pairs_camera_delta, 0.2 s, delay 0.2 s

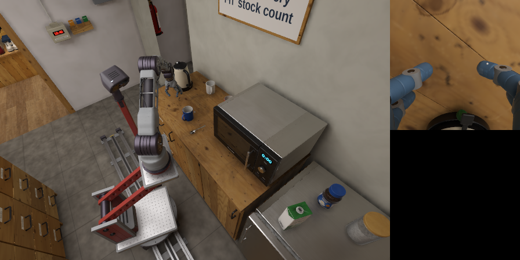R -178 -304 1620, 12 61 79, -96 -13 25, 50, tips 18 -33 146, 18 33 146, -18 73 147, -18 -59 147. Base. Camera 1978, -9 -65 -75

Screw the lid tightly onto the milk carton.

position x=-2 y=-11 z=+34 rotation rx=+13.6 ry=+7.5 rz=-0.2 grip=-1 index index_x=+0 index_y=+0 index_z=+0 middle middle_x=+0 middle_y=+0 middle_z=+0 ring ring_x=+0 ring_y=+1 ring_z=+0 | base forward=+0 left=+0 turn_left=+0.0
